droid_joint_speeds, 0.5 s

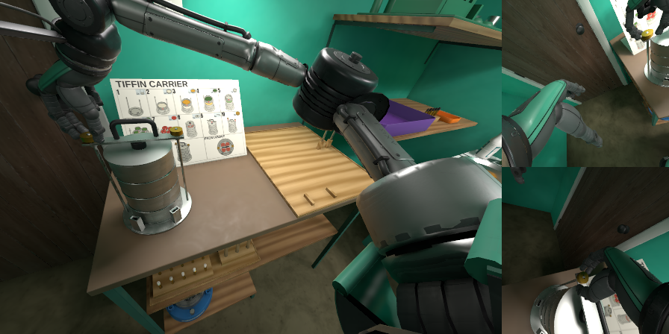R joints 117 28 -87 89 87 -68 28, 574 13 247, -1 -1 -100, 81 59 -1, 29, tips 14 25 124, 24 69 125, 7 69 126, -10 41 60, -21 40 55. L joints 81 63 -32 125 73 -106 47, 459 244 282, 0 0 -100, -100 0 0, 96, tips 15 12 123, 21 -106 124, 4 -106 125, -13 -107 122, -28 -104 102. Torso joints 187. Base. Head -35 29. Camera 162 -53 443, 60 -50 -62, -56 -82 11

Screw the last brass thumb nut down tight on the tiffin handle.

[-0.16, -0.02, 0.19, -0.21, 0.34, -0.04, -0.89, 0.69, 0.000, 0.000, 0.000, 0.000, 0.000, 0.000, -0.002, 0.000, 0.000, 0.000, -0.001, 0.007, 0.000, -0.001, 0.004, 0.01, -0.01, 0.00, 0.00, 0.00, -0.01, 0.00, 0.00, 0.000, 0.000, 0.000, 0.000, 0.000, 0.000, 0.000, 0.000, 0.000, 0.000, 0.000, 0.000, 0.000, 0.000, 0.000, -0.001, 0.000, 0.000, 0.000, 0.00, 0.00]
